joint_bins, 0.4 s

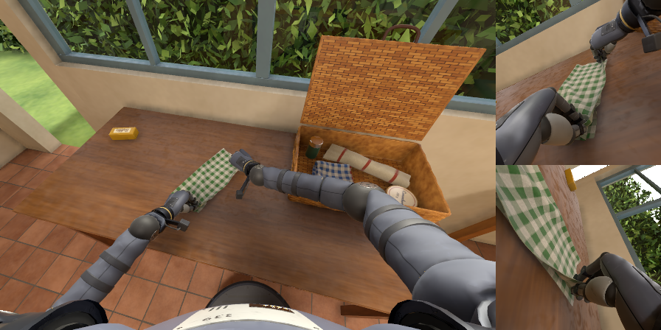R joints 53 12 -90 65 -11 -29 48, 650 34 23, 58 -9 -81, 53 80 29, 0, tips 17 49 124, 23 58 127, 4 45 124, -12 47 122, -28 49 109. L joints -14 35 -17 112 18 -33 30, 445 202 23, 22 -28 -93, -96 9 -25, 0, tips 15 -44 124, 19 -52 126, 4 -47 125, -13 -47 121, -27 -50 110. Torso joints 781. Base. Head 0 52. Camera 125 0 686, 62 0 -79, 0 -100 0

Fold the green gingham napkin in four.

128 127 128 127 128 129 128 0 128 126 128 128 129 128 128 129 128 128 129 128 128 128 128 128 128 128 128 128 128 128 0 128 130 129 128 127 129 128 127 128 128 128 128 128 128 128 128 128 128 128 128 128
